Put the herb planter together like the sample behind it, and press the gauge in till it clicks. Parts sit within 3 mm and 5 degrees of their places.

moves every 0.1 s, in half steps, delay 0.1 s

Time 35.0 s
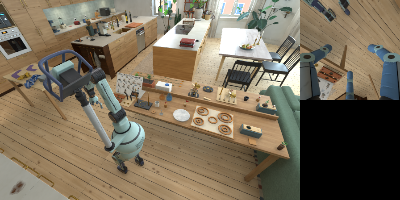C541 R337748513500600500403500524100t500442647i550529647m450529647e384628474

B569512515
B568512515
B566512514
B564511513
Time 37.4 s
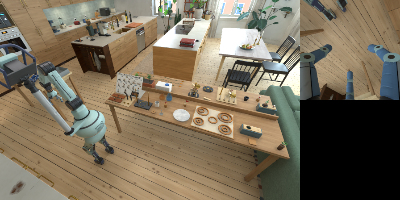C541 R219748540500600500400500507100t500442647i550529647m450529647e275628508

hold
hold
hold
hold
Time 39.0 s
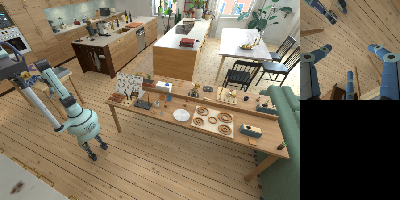C541 R208748567500600500404500528100t500442647i550529647m450529647e256628524

B553498433
B555498429
B558498425
B560497423
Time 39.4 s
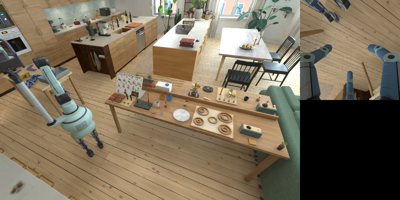C541 R203748594500600500412500547100t500442647i550529647m450529647e242628543

B562497420
B563497420
B565497417
B565497416
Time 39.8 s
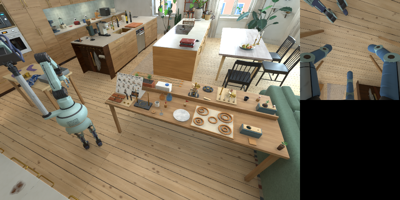C541 R206748627500600500425500567100t500442647i550529647m450529647e231628567

B565497416
B565497416
B564497418
B564497418
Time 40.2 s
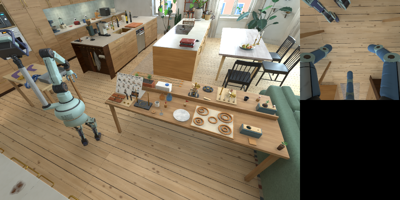C541 R216748660500600500445500583100t500442647i550529647m450529647e226628596

B562497421
B561497422
B558498426
B554498430
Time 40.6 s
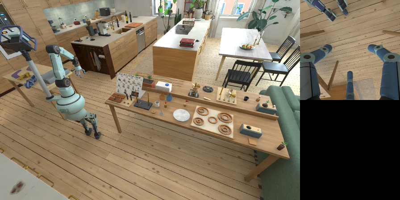C541 R235748688500600500467500594100t500442647i550529647m450529647e228628623

B551498434
B548499438
B544499444
B540499448
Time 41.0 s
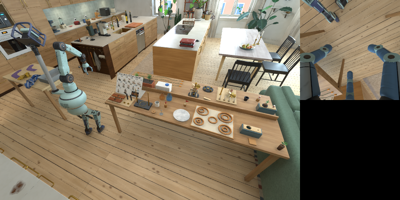C541 R255748707500600500487500599100t500442647i550529647m450529647e235628645

B536500454
B531500460
B526500466
B521500472
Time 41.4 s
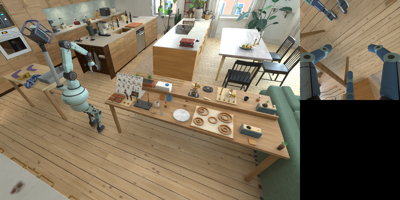C541 R272748719500600500502500600100t500442647i550529647m450529647e244628662

B517500479
B512500485
B506500492
B503500498
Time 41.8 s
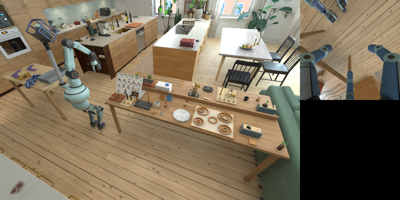C541 R279748723500600500508500600100t500442647i550529647m450529647e247628666

B504500500
B510500500
B516500500
B522500500
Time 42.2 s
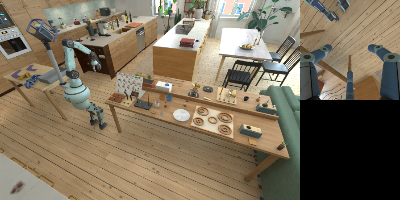C541 R280748724500600500509500600100t500442647i550529647m450529647e248628668

B527500500
B532500500
B537500500
B541500500
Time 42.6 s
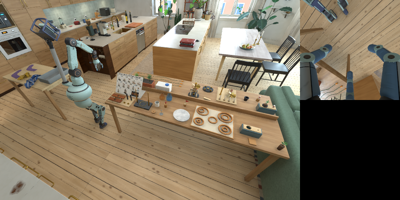C541 R285748734500600500509500600100t500442647i550529647m450529647e253628679

B546500500
B551500499
B554500499
B558500500
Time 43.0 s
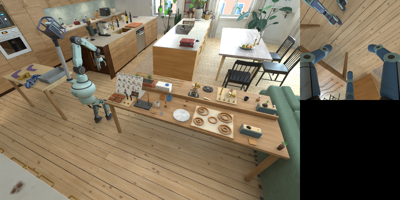C541 R294748753500600500509500600100t500442647i550529647m450529647e261628697

B561500500
B564500500
B566500500
B569500500
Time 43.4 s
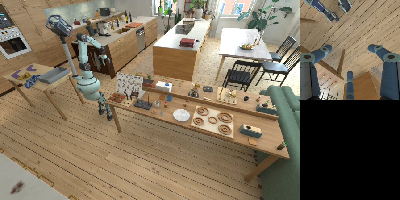C541 R305748777500600500509500600100t500442647i550529647m450529647e273628721

B572500500
B573500500
B572500500
B572500499
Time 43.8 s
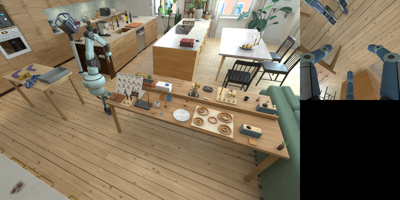C541 R318748805500600500509500600100t500442647i550529647m450529647e286628749

B572500499
B572500500
B572500500
B572500500
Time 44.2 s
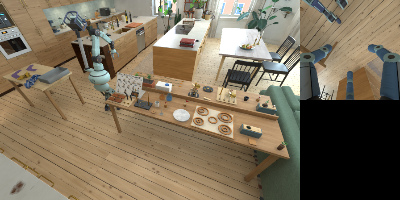C541 R332748834500600500509500600100t500442647i550529647m450529647e299628778

B569500500
B567500500
B565500500
B562500500
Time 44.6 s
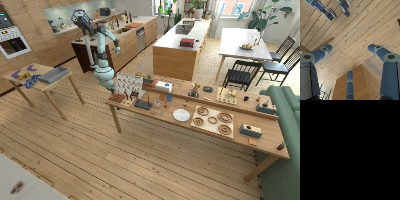C541 R347748865500600500509500600100t500442647i550529647m450529647e315628812

B559500500
B556500499
B551500499
B547500500
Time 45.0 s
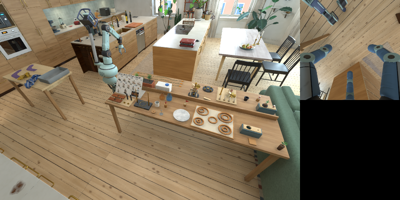C541 R356748885500600500509500600100t500442647i550529647m450529647e323628829

B542500500
B537500500
B532500500
B527500500
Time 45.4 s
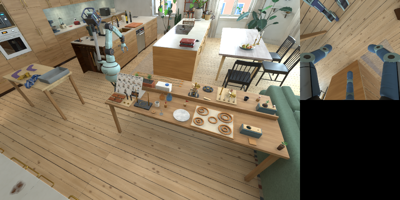C541 R365748904500600500509500600100t500442647i550529647m450529647e333628850

B522500500
B517500500
B511500500
B506500500
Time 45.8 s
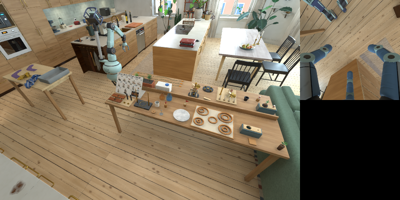C541 R369748912500600500509500600100t500442647i550529647m450529647e336628856

B503500498
B505500493
B510500487
B517500480
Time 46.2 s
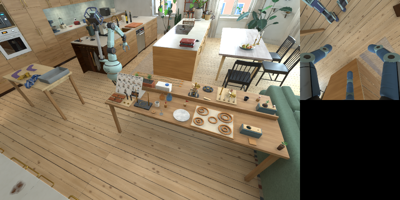C541 R370748913500600500510500600100t500442647i550529647m450529647e337628858

B523500473
B528499466
B532499460
B537498454
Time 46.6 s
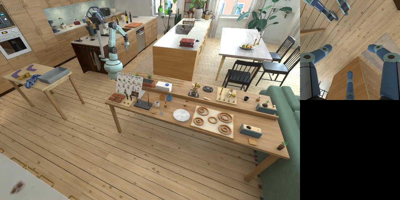C541 R380748918500600500518500598100t500442647i550529647m450529647e343628865

B541498449
B546498443
B549497439
B553497434
